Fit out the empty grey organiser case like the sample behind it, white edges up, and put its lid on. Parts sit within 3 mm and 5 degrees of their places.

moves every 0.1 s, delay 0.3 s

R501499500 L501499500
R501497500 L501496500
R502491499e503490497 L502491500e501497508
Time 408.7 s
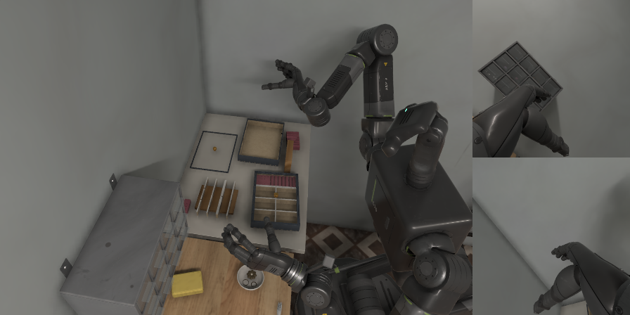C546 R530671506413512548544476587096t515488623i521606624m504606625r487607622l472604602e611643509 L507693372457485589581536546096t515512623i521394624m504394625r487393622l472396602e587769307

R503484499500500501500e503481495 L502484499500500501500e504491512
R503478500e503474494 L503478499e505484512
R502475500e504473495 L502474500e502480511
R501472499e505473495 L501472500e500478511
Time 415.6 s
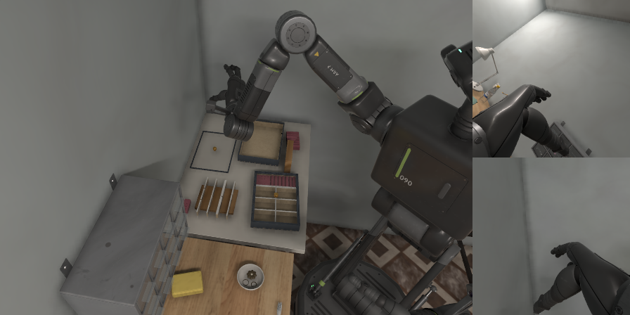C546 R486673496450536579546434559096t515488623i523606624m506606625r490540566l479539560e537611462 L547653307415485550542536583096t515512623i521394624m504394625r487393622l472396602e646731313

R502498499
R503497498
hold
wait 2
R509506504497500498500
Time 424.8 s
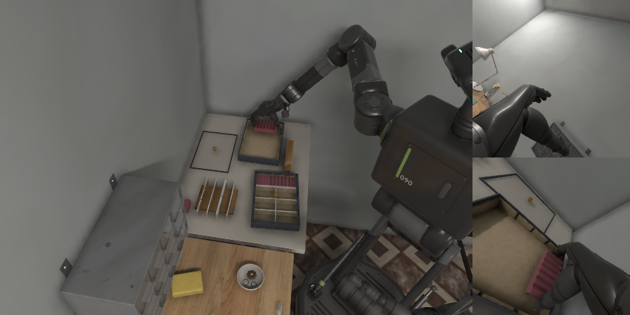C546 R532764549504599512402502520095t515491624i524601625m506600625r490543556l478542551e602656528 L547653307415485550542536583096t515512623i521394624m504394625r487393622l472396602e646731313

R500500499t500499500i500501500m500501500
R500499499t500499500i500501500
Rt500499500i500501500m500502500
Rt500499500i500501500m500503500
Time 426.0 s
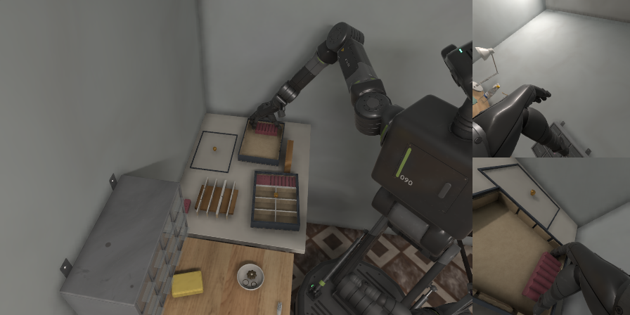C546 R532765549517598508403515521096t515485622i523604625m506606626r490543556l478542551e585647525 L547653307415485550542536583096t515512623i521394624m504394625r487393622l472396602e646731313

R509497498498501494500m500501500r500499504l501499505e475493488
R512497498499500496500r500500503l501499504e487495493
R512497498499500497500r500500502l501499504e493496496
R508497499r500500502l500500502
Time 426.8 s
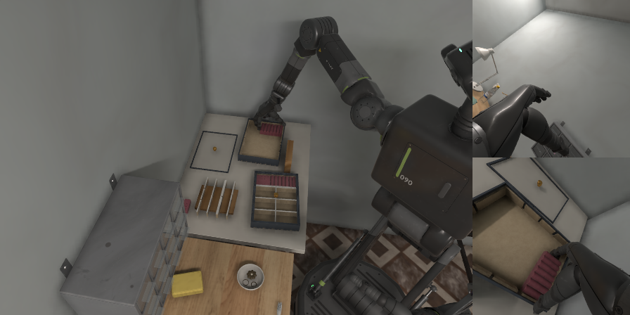C546 R537763548532595503407530520096t515487623i523602625m506607626r490540564l478539559e566640518 L547653307415485550542536583096t515512623i521394624m504394625r487393622l472396602e647731313

R497492499
R493482500t500501500i500496501m500499499r500500501l500500501
R489472496500501501500t500507502i500488502m500493500
R487466490500501502500t500512502i500487501m500488500
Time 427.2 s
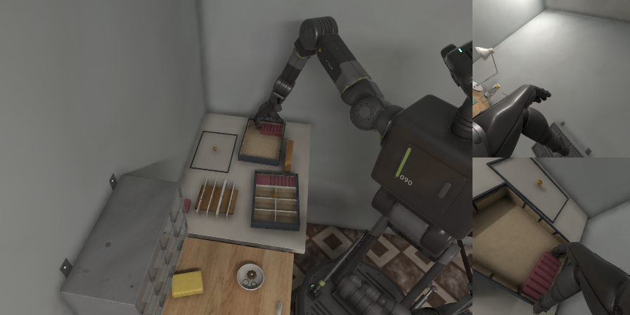C546 R537762548532595503407530520096t515487623i524607624m506607626r490540565l478539559e565639517 L547653307415485550542536583096t515512623i521394624m504394625r487393622l472396602e646731313

R484466479500502505500t500514501i500489500m500488500
R480472468500504507500t500510500i500497500m500490500
R478476462500505509500i500497500m500495500
R477477460500505509500m500497500
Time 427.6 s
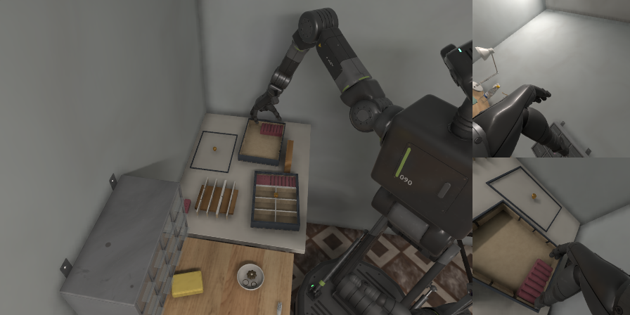C546 R531749544528596502406527522079t515499625i523592626m506595625r490540566l478539560e565628512 L547653307415485550542536583096t515512623i521394624m504394625r487393622l472396602e646731313

R477477460500505509500t500501500l501500500
R477477460500505509500t500499500i500501500e533505511
R478478462500505509500t500502500i500499500m500498500e526509510
R479479463500505509500t500507500i500496500m500496500r500500498l500500498e518511509
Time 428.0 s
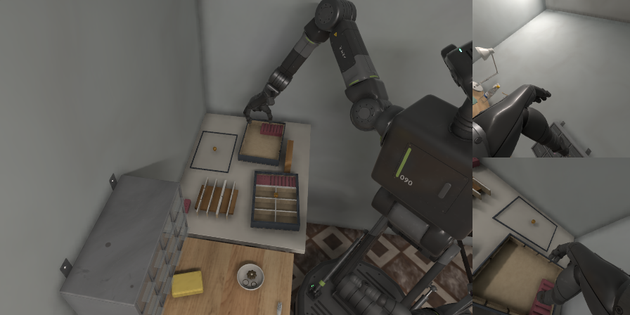C546 R521740528516599501405515529070t515504625i523589626m506590625r490540566l478539560e579623515 L547653307415485550542536583096t515512623i521394624m504394625r487393622l472396602e646731313

R482483469500504508500t500513500i500493500m500494499r500500497l500500497
R487487477500503506500t500498500i500501500m500502500r500500501l500500501
R492492486l500500502
hold
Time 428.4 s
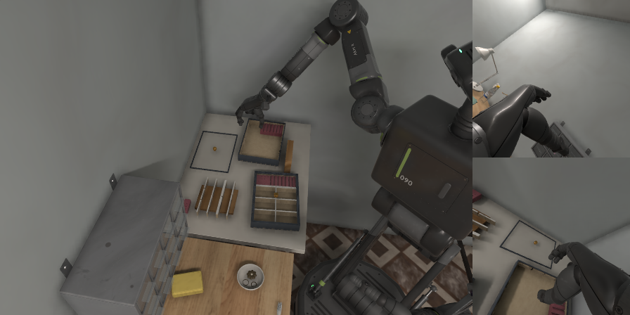C546 R512731513503600500407502536060t515511625i523585626m506585625r490540564l479539558e588628519 L547653307415485550542536583096t515512623i521394624m504394625r487393622l472396602e646731313

hold
hold
hold
hold
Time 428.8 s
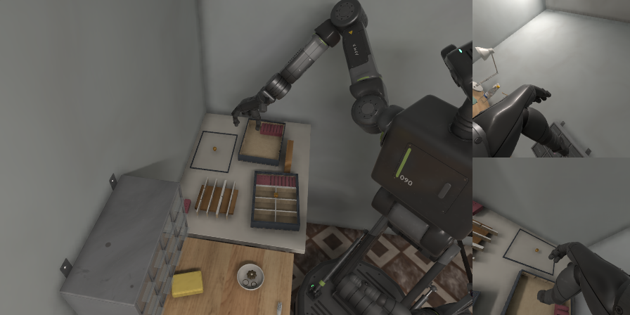C546 R510729510500600500407500537069t515505625i523589626m506589625r490540566l479539560e588629519 L547653307415485550542536583096t515512623i521394624m504394625r487393622l472396602e646731313

R500499498
hold
R500500498
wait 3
R500499498499500500500
R499499495498501501500
R499501492495503501500
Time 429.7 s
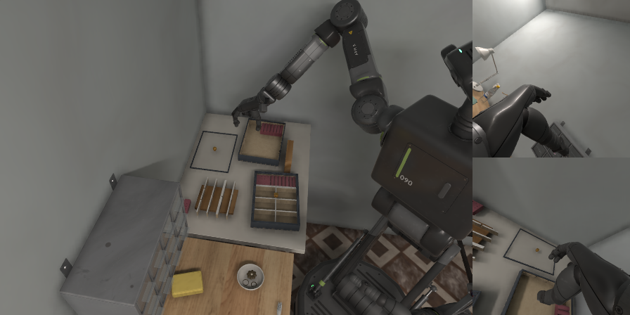C546 R510730510500600500407500537069t515505625i523589626m506589625r490540566l479539560e588629519 L547653307415485550542536583096t515512623i521394624m504394625r487393622l472396602e646731313

R498503487491505501500
R497504483488507501500e495503501
R495504479484509501500
R494504475481512500500
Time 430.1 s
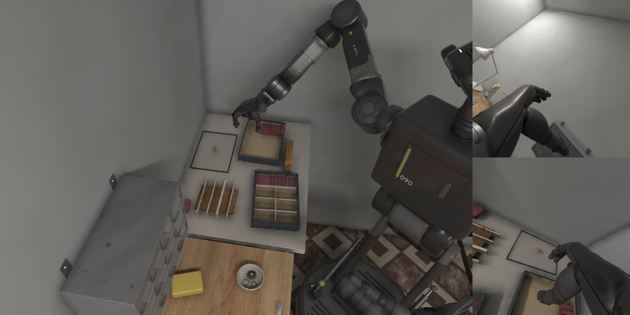C546 R509731507499600492409502541069t515505625i523589626m506589625r490540566l479539560e588630520 L547653307415485550542536583096t515512623i521394624m504394625r487393622l472396602e646731313

R493504471478514500500e492508502
R492503467475516500500e490508502
R491502465472518499500e490509502
R489499462469520498500e489511502
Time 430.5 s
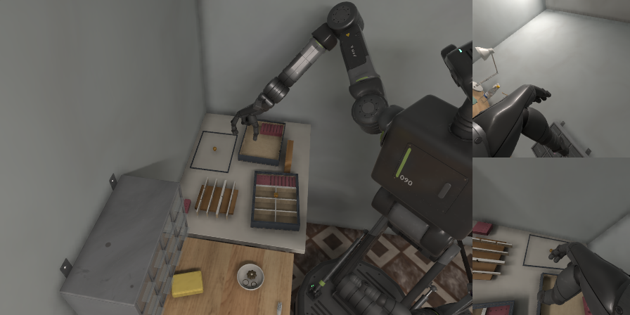C546 R507733496495594466417514553069t515505625i523589626m506589625r490540566l479539560e585633521 L547653307415485550542536583096t515512623i521394624m504394625r487393622l472396602e646731313

R487497461466522497500e488512502
R485494460464524495500e487512502
R483492461461526493500e485514501
R482489463460527491500e486514501
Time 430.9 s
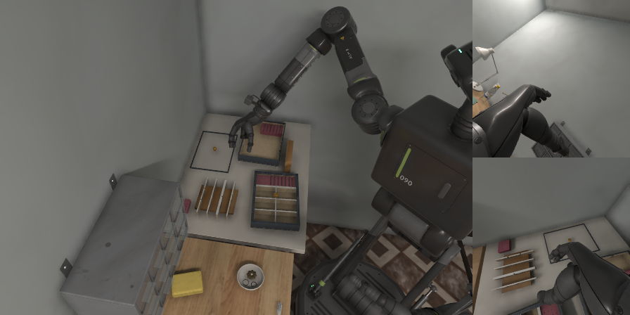C546 R501732479481570432435543562069t515505625i523589626m506589625r490540566l479539560e581637522 L547653307415485550542536583096t515512623i521394624m504394625r487393622l472396602e646731313

R480487465458529489500e486515501
R479486467456529487500e484515498
R478486470455530485500e482515498
R477487475454530483500e482515497
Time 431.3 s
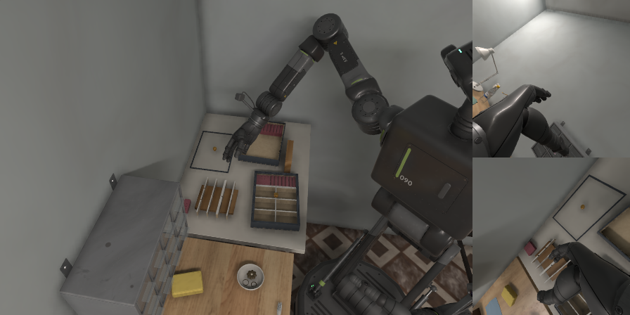C546 R492726463455527415466583544069t515505625i523589626m506589625r490540566l479539560e575644523 L547653307415485550542536583096t515512623i521394624m504394625r487393622l472396602e646731313

R477488477452530480500e482517497
R477490480450530479500e481517496
R478493484450530477500e482517495
R479496487450529476500e482516494
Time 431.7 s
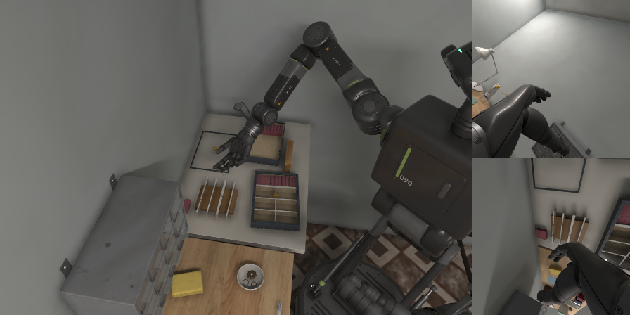C546 R481719453422489438497599486069t515505625i523589626m506589625r490540566l479539560e567650522 L547653307415485550542536583096t515512623i521394624m504394625r487393622l472396602e646731313

R480499488449528476500e481517493
R482502489449528476500e481517492
R484505489449528476500e480514490
R486508489449527476500
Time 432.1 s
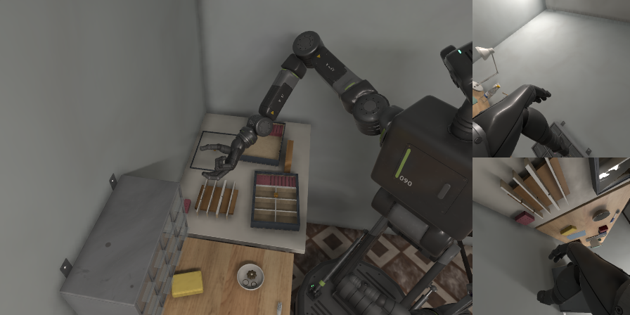C546 R471718450401492487505561421069t515505625i523589626m506589625r490540566l479539560e559657519 L547653307415485550542536583096t515512623i521394624m504394625r487393622l472396602e646731313

R488509489451527477500
R491511489452527478500
R493513489453527479500
R496513489455526481500
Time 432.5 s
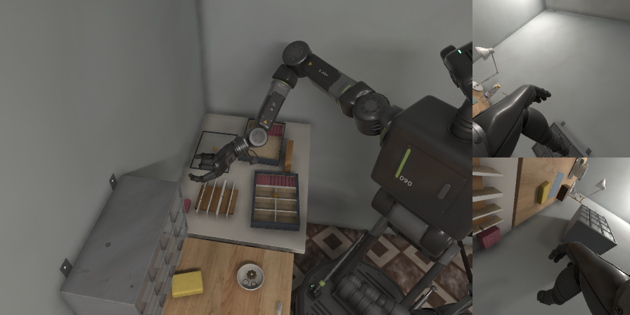C546 R464723447407531520477493403069t515505625i523589626m506589625r490540566l479539560e551663515 L547653307415485550542536583096t515512623i521394624m504394625r487393622l472396602e646731313

R497513488457527482500
R499513488460527484500
R500513488462527485500
R502512490465526487500e484506485
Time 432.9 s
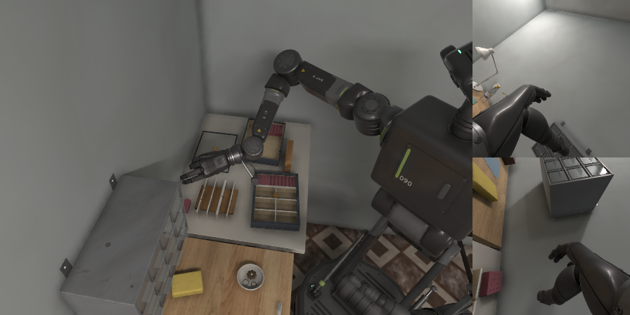C546 R463730442430570517436450442069t515505625i523589626m506589625r490540566l479539560e544668509 L547653307415485550542536583096t515512623i521394624m504394625r487393622l472396602e646731313

R504511491469526488500
R505510491472526490500
R507511492475524491500
R507509493477523492500e489502487
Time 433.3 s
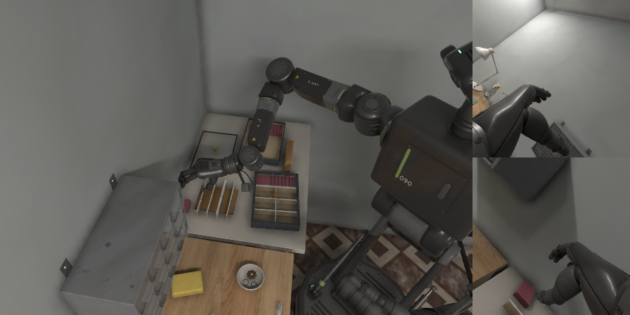C546 R464736437450587499413450500069t515505625i523589626m506589625r490540566l479539560e537671503 L547653307415485550542536583096t515512623i521394624m504394625r487393622l472396602e646731313

R507508494480522493500
R508506494483521494500
R509506495486519495500
R508504496488517496500e492500489
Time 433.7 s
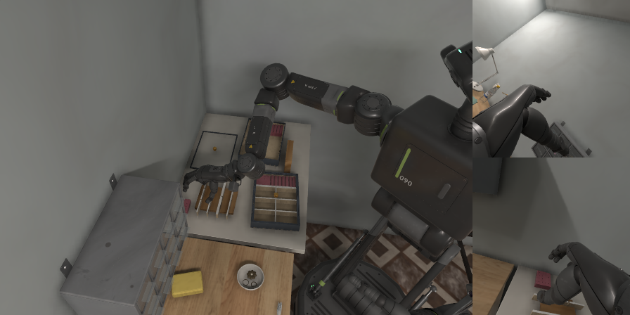C546 R467741434457589484416468545069t515505625i523589626m506589625r490540566l479539560e533673497 L547653307415485550542536583096t515512623i521394624m504394625r487393622l472396602e646731313

R507504497491515497500
R507502497492513497500
R507502498494511497500
R505501499495508498500
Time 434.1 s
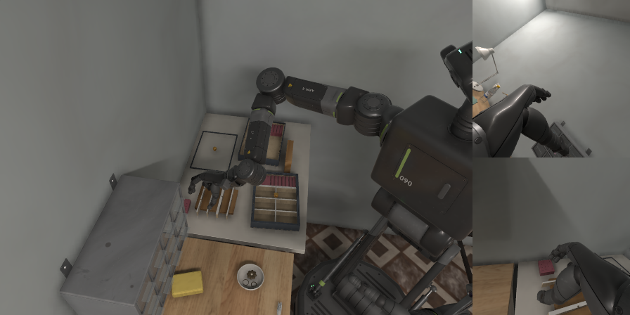C546 R470744432458588478430484569069t515505625i523589626m506589625r490540566l479539560e529674492 L547653307415485550542536583096t515512623i521394624m504394625r487393622l472396602e646731313

R504500499497506499500
hold
R501499499
hold
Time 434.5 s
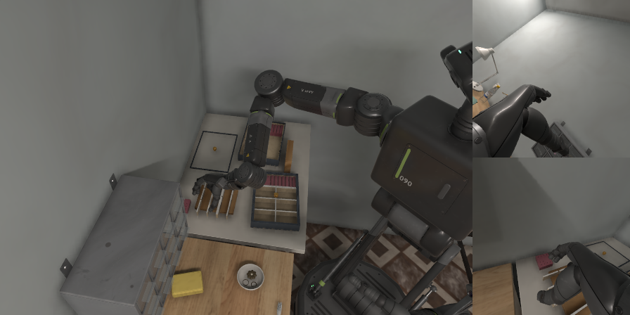C546 R472745432458588477439492579069t515505625i523589626m506589625r490540566l479539560e528674491 L547653307415485550542536583096t515512623i521394624m504394625r487393622l472396602e646731313

R501499500
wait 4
R502498500
hold
hold
hold
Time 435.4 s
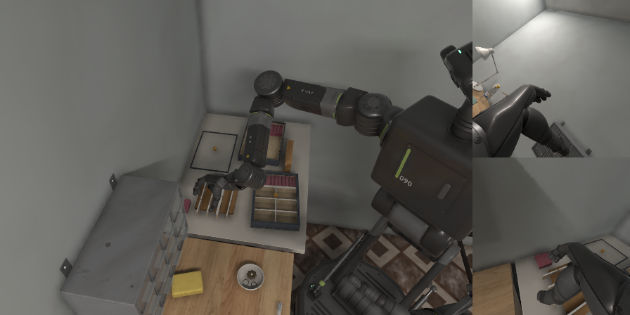C546 R472745431458588477440492579069t515505625i523589626m506589625r490540566l479539560e528675491 L547653307415485550542536583096t515512623i521394624m504394625r487393622l472396602e646731313

R498500502500505499500
R495502504500510498500
R491503505500514498500e492500487
R489504506500517497500
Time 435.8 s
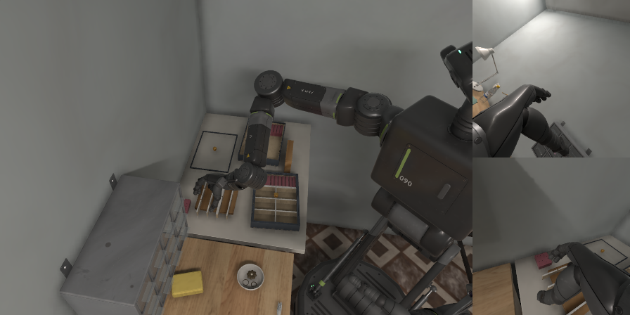C546 R472745432458588478442492581069t515505625i523589626m506589625r490540566l479539560e528675490 L547653307415485550542536583096t515512623i521394624m504394625r487393622l472396602e646731313

R488504507500518497500
R488505508500519497500
R488505509500519497500
R488504508499519498500
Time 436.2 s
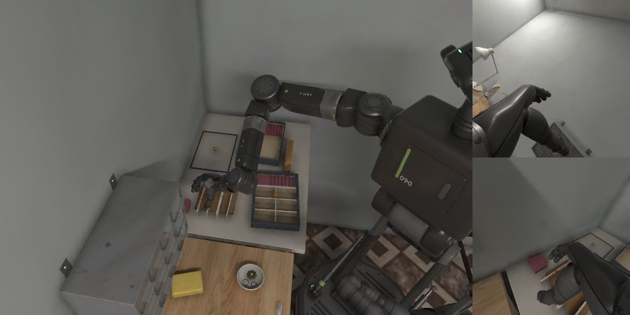C546 R467747435457590488462494592069t515505625i523589626m506589625r490540566l479539560e524676484 L547653307415485550542536583096t515512623i521394624m504394625r487393622l472396602e646731313

R488504508498519499500
R488505508498519499500
R487508508498518499500
R486510508498517500500e493506477
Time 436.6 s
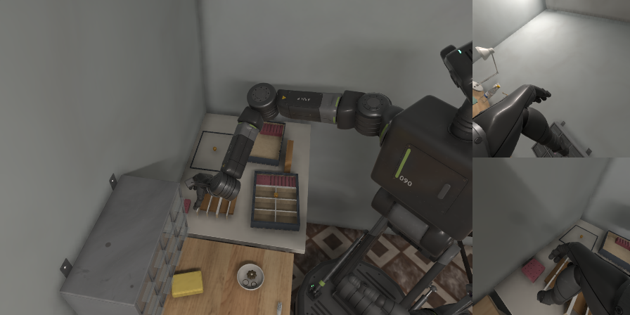C546 R461750439459591498489497599069t515505625i523589626m506589625r490540566l479539560e521679476 L547653307415485550542536583096t515512623i521394624m504394625r487393622l472396602e646731313

R488514507499513500500
R490516504499507500500
R495511502
hold
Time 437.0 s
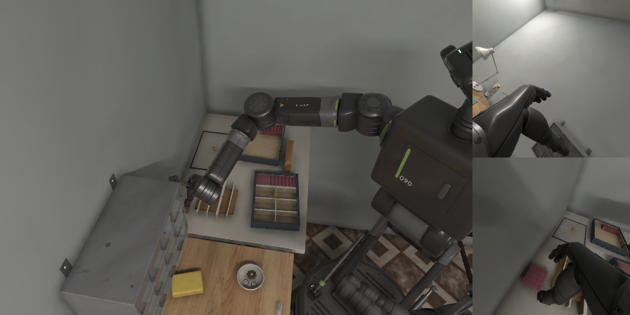C546 R455755443460592506514499599069t515505625i523589626m506589625r490540566l479539560e519681467 L547653307415485550542536583096t515512623i521394624m504394625r487393622l472396602e646731313

R501498500
hold
R501500500
R498506500500501500500
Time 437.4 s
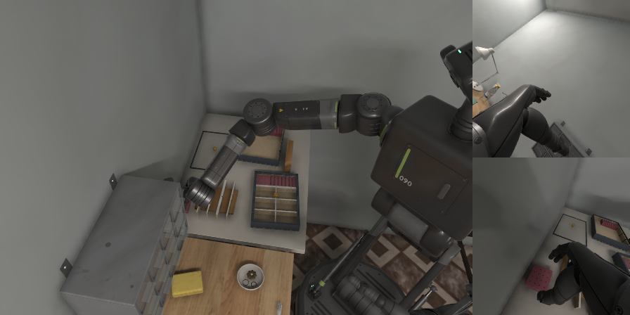C546 R454758444460592506516500599069t515505625i523589626m506589625r490540566l479539560e519683465 L547653307415485550542536583096t515512623i521394624m504394625r487393622l472396602e646731313

R495513500
R494515500
R495514501
R496512501
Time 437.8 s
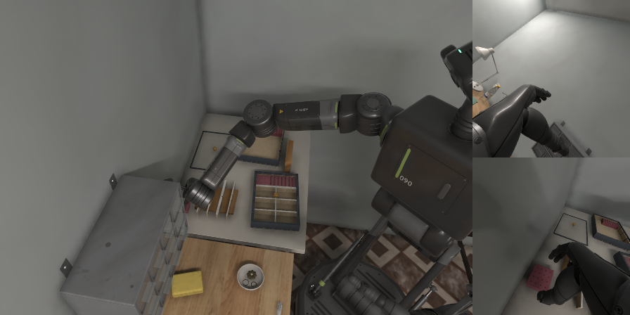C546 R452762444461592506516500599069t515505625i523589626m506589625r490540566l479539560e519685463 L547653307415485550542536583096t515512623i521394624m504394625r487393622l472396602e646731313

R497510501
R498505500
hold
hold
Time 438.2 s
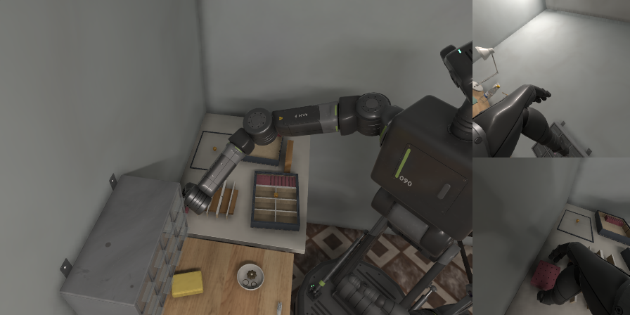C546 R450768444461592506516500599069t515505625i523589626m506589625r490540566l479539560e519689459 L547653307415485550542536583096t515512623i521394624m504394625r487393622l472396602e646731313

Rt500501500i500498500m500497500
Rt500503500i500496500m500495500
Ri500496500m500495500
Rt500503500i500496500m500495500
Rt500503500i500496500m500495500
Rt500503500i500496500m500495500
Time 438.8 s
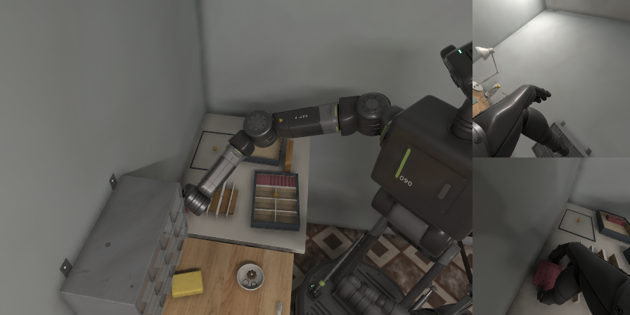C546 R450768444461592506516500599065t515506625i523586626m506586625r490540566l479539560e519689458 L547653307415485550542536583096t515512623i521394624m504394625r487393622l472396602e646731313

Rt500503500i500495500m500495500
Rt500503500i500495500m500495500
Rt500503500i500495500m500495500
Rt500499500i500495500m500498500
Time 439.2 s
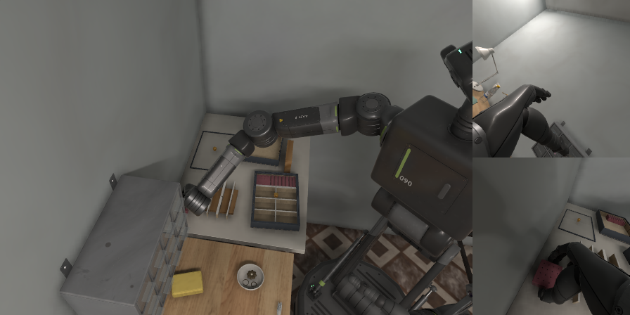C546 R450768444461592506516500599056t515510625i523581626m507581625r490540566l479539560e519689458 L547653307415485550542536583096t515512623i521394624m504394625r487393622l472396602e646731313

Rt500505499i500498499m500498499r500500499l500500499
Rt500513499i500496499m499496499r500500497l500500497
R501496500t501520498i499494499m499493499l501500497
R501487500t501517498i499493499r500500497
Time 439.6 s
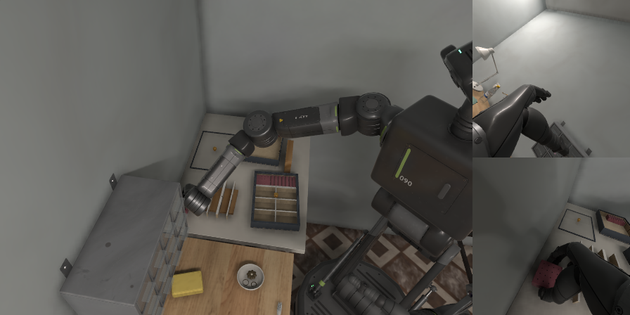C546 R450768444461592506516500599053t515509625i524576626m507577625r490540566l479539560e519689458 L547653307415485550542536583096t515512623i521394624m504394625r487393622l472396602e646731313

R502476501t501518498i499490499m500490498r500500497l501501498
R506469507r500500497l500500498
R511469514r500500497l500500498
R520478527501501500500r500500497l500500498e506482536
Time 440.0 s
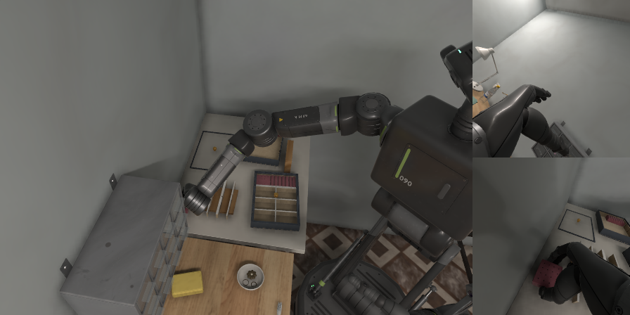C546 R450765444461592506516500599050t515513624i523577625m506578625r490540563l479539557e519687461 L547653307415485550542536583096t515512623i521394624m504394625r487393622l472396602e646731313

R528489539501501499500
R532495544501501499500r500501498l500501498
R532496544
R531496544500501499500
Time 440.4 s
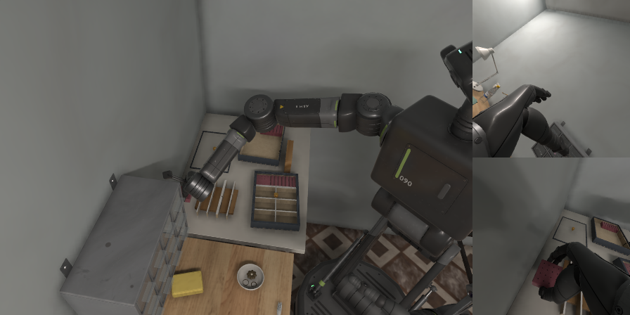C546 R456755452461592507517499599050t515512625i523577625m506577625r490540559l479540554e522680476 L547653307415485550542536583096t515512623i521394624m504394625r487393622l472396602e646731313

R531496544r499501498l500501499
R532496544501501499500
R532497543501501499500
R532497544r500502499l500500499
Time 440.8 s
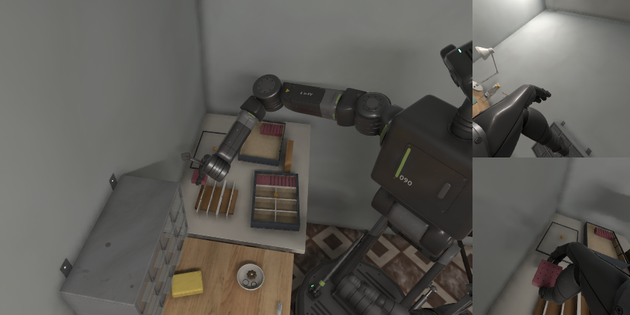C546 R469754472462592508518499598050t515512625i523577625m506577625r490541558l479541552e531675495 L547653307415485550542536583096t515512623i521394624m504394625r487393622l472396602e646731313

R531497544500501500500
R531497543
R531498543500501499500e531483525
R531498543e533484522
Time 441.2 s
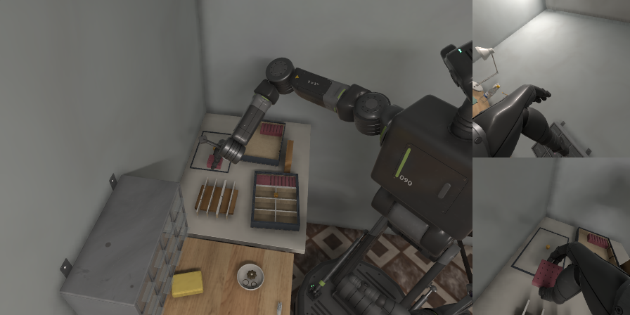C546 R482753491462592509519498598050t515512625i523577625m506577625r490543556l478542551e543668509 L547653307415485550542536583096t515512623i521394624m504394625r487393622l472396602e646731313

R531499544500501500500e533483519
R532499544500501501500e534481517
R532499544
R531499543
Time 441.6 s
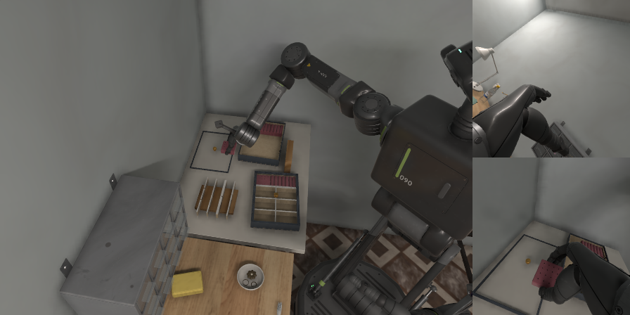C546 R495753509463592509520498598050t515512625i523577625m506577625r490543556l478542551e557660518 L547653307415485550542536583096t515512623i521394624m504394625r487393622l472396602e646731313

R531500544500500501500
R530499542e538493511
R528501539499501501500e543504512
R520508526e532512509
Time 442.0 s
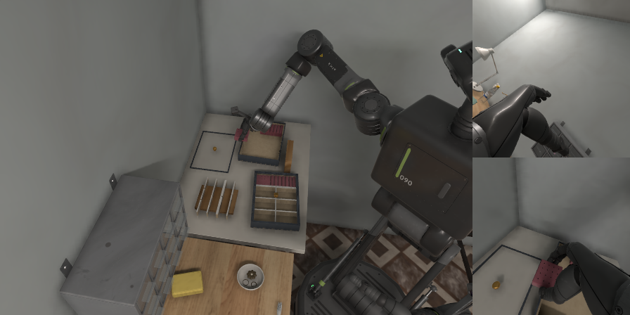C546 R509753529462592509521499598050t515512625i523577625m506577625r490543556l478542551e571652523 L547653307415485550542536583096t515512623i521394624m504394625r487393622l472396602e646731313

R511514514e515516505
R503510503e503511502
R499503499e498504500
R499499498e499501500
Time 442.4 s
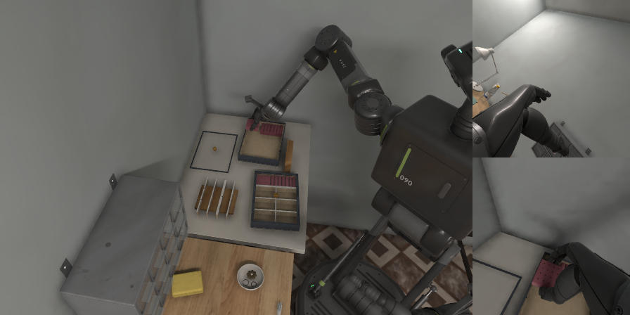C546 R519755543460591508521501598050t515512625i523577625m506577625r490543556l478542551e584656527 L548653307415485550542536583096t515512623i521394624m504394625r487393622l472396602e646731313

hold
hold
R500503500501500499500
R499508500501501498500
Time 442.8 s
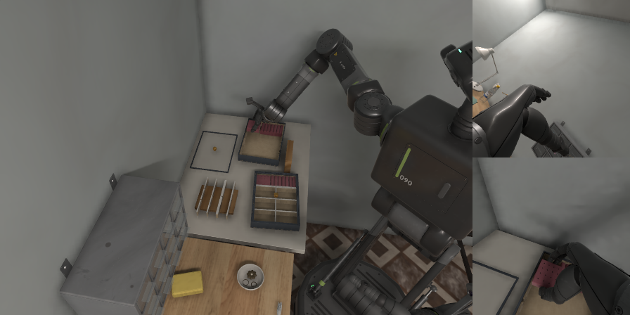C546 R519758543461592508521500598050t515512625i523577625m506577625r490543556l478542551e584657527 L547653307415485550542536583096t515512623i521394624m504394625r487393622l472396602e646731313

R498511499
R499511498
R500510498
R501509499
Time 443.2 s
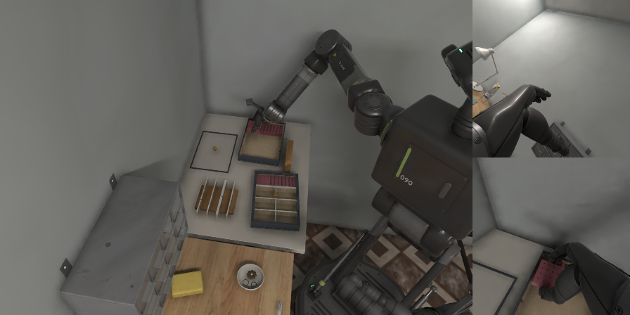C546 R519760544462592509522499598050t515512625i523577625m506577625r490543556l478542551e581659527 L547653307415485550542536583096t515512623i521394624m504394625r487393622l472396602e646731313

R500509499
R500508499t501514498i500493499m500493498
Rt500505500i500498500m500497500
R500500499t500499500i500501500m500501500
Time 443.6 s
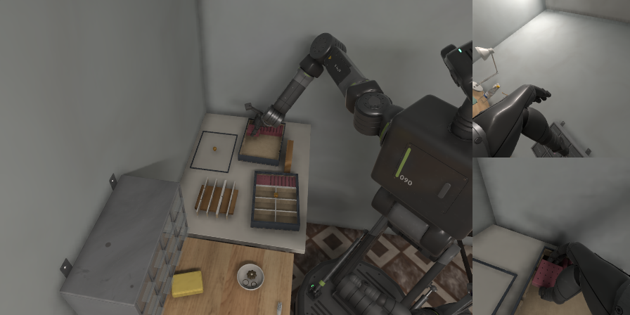C546 R519765544462592510522499597050t515512625i523577625m506577625r490543556l478542551e577661526 L547653307415485550542536583096t515512623i521394624m504394625r487393622l472396602e646731313

Rt500499500i500502500
Rt500499500i500502500m500502500
Rt500498500i500502500m500502500
Rt500496500i500506500m500506500r500499501l500499501
